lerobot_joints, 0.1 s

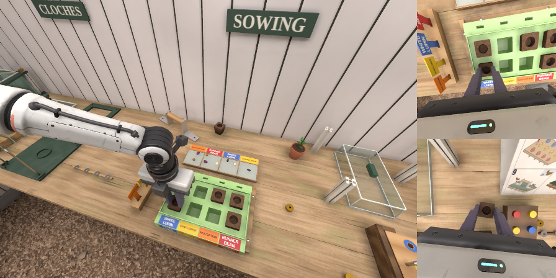R joints 97 97 -122 59 -72 53 -17, 296 -778 48, 25 -12 -96, -43 -90 0, 43. L joints 99 28 -119 116 87 -64 70, 365 103 62, 0 0 -100, -28 -96 0, 28. Torso joints 392. Base. Head 0 46. Camera 148 0 562, 70 0 -72, 0 -100 0
{"right_j1.pos": 96.8, "right_j2.pos": 96.8, "right_j3.pos": -121.8, "right_j4.pos": 58.8, "right_j5.pos": -72.1, "right_j6.pos": 52.9, "right_j7.pos": -17.4, "right_grip.pos": 34, "left_j1.pos": 99.5, "left_j2.pos": 27.7, "left_j3.pos": -119.4, "left_j4.pos": 115.7, "left_j5.pos": 86.7, "left_j6.pos": -63.9, "left_j7.pos": 70.4, "left_grip.pos": 22, "t1.pos": 391.6, "forward.pos": 0.0, "left.pos": 0.0, "turn_left.pos": 0.0, "pan.pos": -0.1, "tilt.pos": 46.0}

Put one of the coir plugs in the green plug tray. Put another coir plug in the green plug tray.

{"right_j1.pos": 96.8, "right_j2.pos": 96.6, "right_j3.pos": -121.6, "right_j4.pos": 58.7, "right_j5.pos": -72.3, "right_j6.pos": 53.2, "right_j7.pos": -17.2, "right_grip.pos": 30, "left_j1.pos": 98.2, "left_j2.pos": 27.5, "left_j3.pos": -120.4, "left_j4.pos": 115.0, "left_j5.pos": 85.4, "left_j6.pos": -62.9, "left_j7.pos": 70.5, "left_grip.pos": 21, "t1.pos": 390.3, "forward.pos": 0.0, "left.pos": 0.0, "turn_left.pos": 0.0, "pan.pos": -0.1, "tilt.pos": 46.0}
